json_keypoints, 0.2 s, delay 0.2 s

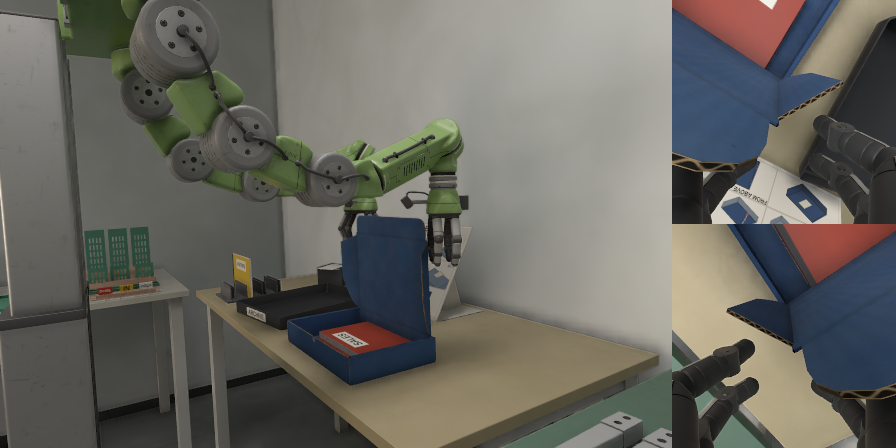R 624 -171 235, -2 0 -100, 53 85 -1, 46, tips 18 -31 147, 18 31 147, -18 31 146, -18 -30 146. L 625 175 235, -2 0 -100, -53 85 2, 45, tips 18 31 147, 18 -30 147, -18 -31 147, -18 30 147. Base. Camera -34 -911 388, 47 88 -7, 88 -47 -4
{"right": {"points": [626.0, -171.4, 354.8, 606.1, -199.1, 235.2, 641.3, -143.2, 234.6], "thumb": [18.4, -30.8, 146.7], "index": [18.4, 31.2, 146.8], "middle": [-18.4, 31.2, 146.4], "ring": [-18.4, -30.5, 146.5]}, "left": {"points": [628.0, 174.4, 354.9, 607.8, 202.7, 235.5, 642.3, 147.2, 234.4], "thumb": [18.3, 31.0, 147.0], "index": [18.4, -30.4, 146.8], "middle": [-18.4, -31.3, 147.0], "ring": [-18.4, 30.4, 146.7]}, "base": [0.0, 0.0, 0.000]}

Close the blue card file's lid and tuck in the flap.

{"right": {"points": [601.1, -144.0, 351.3, 579.5, -170.6, 231.6, 617.6, -116.6, 231.0], "thumb": [18.4, -30.9, 146.7], "index": [18.4, 31.3, 146.8], "middle": [-18.4, 31.5, 146.4], "ring": [-18.4, -30.8, 146.5]}, "left": {"points": [603.1, 147.8, 351.5, 581.2, 175.1, 232.2, 618.7, 121.2, 231.0], "thumb": [18.3, 31.1, 147.0], "index": [18.4, -30.7, 146.9], "middle": [-18.4, -32.0, 147.3], "ring": [-18.4, 29.9, 146.9]}}
